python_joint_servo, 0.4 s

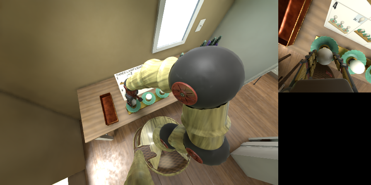R joints -27 -11 36 121 0 32 -13, 351 164 160, 1 0 -100, 65 -76 1, 56. Torso joints 248. Base. Camera 38 180 901, 46 -10 -88, -21 -98 0
arm.servo_j([-0.473, -0.186, 0.634, 2.118, -0.006, 0.559, -0.235])
arm.gripper.move(0.056)
torso.move(0.248)
base.move(0.000, 0.000, 0.000)

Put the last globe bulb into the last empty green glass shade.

arm.servo_j([-0.473, -0.174, 0.650, 2.117, -0.006, 0.532, -0.234])
arm.gripper.move(0.052)
